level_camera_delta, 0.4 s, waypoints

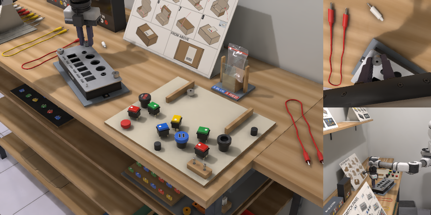R -284 670 1286, -1 100 0, 97 1 -25, 21. Base. Camera 736, -2 60 80, 100 4 0

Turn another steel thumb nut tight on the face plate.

R501501501500500500512 B500500500
